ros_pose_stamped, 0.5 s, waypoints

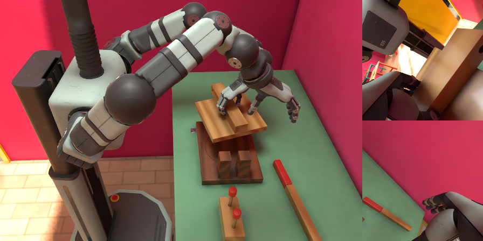R 545 -138 382, 0 0 -100, 100 0 0, 81, tips 13 -10 103, 18 89 104, 3 89 105, -11 90 102. L 478 115 167, 7 -9 -99, 94 34 4, 39, tips 13 -15 105, 18 -67 105, 4 -67 105, -11 -67 102. Base. Camera 365 -706 892, -5 72 -70, 100 7 -1
right_pose: {position: {x: 0.5450, y: -0.1381, z: 0.3821}, orientation: {x: -0.707, y: -0.707, z: 0.001, w: 0.001}}
right_gripper: {position: 0.0806}
right_thumb: {thumb_x: 0.0125, thumb_y: -0.0103, thumb_z: 0.1033}
right_index: {index_x: 0.0178, index_y: 0.0890, index_z: 0.1043}
right_middle: {middle_x: 0.0033, middle_y: 0.0895, middle_z: 0.1053}
right_ring: {ring_x: -0.0106, ring_y: 0.0899, ring_z: 0.1022}
left_pose: {position: {x: 0.4780, y: 0.1148, z: 0.1673}, orientation: {x: 0.573, y: 0.817, z: -0.017, w: 0.056}}
left_gripper: {position: 0.0389}
left_thumb: {thumb_x: 0.0126, thumb_y: -0.0153, thumb_z: 0.1046}
left_index: {index_x: 0.0180, index_y: -0.0666, index_z: 0.1053}
left_middle: {middle_x: 0.0037, middle_y: -0.0671, middle_z: 0.1055}
left_ring: {ring_x: -0.0105, ring_y: -0.0672, ring_z: 0.1022}
base: {forward: 0.0000, left: 0.0000, turn_left: 0.000}

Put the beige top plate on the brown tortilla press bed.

right_pose: {position: {x: 0.5445, y: -0.1397, z: 0.3824}, orientation: {x: -0.707, y: -0.707, z: 0.001, w: 0.001}}
left_pose: {position: {x: 0.4751, y: 0.0681, z: 0.1562}, orientation: {x: 0.683, y: 0.725, z: 0.012, w: 0.086}}
left_gripper: {position: 0.0240}
left_thumb: {thumb_x: 0.0144, thumb_y: -0.0503, thumb_z: 0.0916}
left_index: {index_x: 0.0169, index_y: -0.0470, index_z: 0.1011}
left_middle: {middle_x: 0.0035, middle_y: -0.0555, middle_z: 0.1031}
left_ring: {ring_x: -0.0099, ring_y: -0.0609, ring_z: 0.1014}
base: {forward: 0.0000, left: -0.0002, turn_left: 0.000}
